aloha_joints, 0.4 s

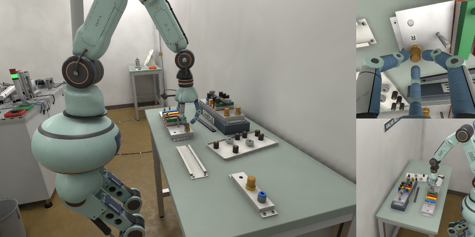R joints 15 18 127 5 27 -69, 350 -97 68, 0 0 -100, 64 77 0, 26, tips 0 -21 147, 18 10 147, -18 10 147. Torso joints 267. Base. Camera 125 -886 390, 22 91 -35, 97 -25 -4
[0.257, 0.318, 2.215, 0.083, 0.467, -1.209, 0.18, 0.000, -0.021, 0.147, 0.018, 0.010, 0.147, -0.018, 0.010, 0.147, 0.267, 0.000, 0.000, 0.000]

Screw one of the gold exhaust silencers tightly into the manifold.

[0.257, 0.337, 2.216, 0.092, 0.450, -1.821, 0.18, 0.000, -0.021, 0.147, 0.019, 0.010, 0.147, -0.018, 0.010, 0.147, 0.267, 0.000, 0.000, 0.000]
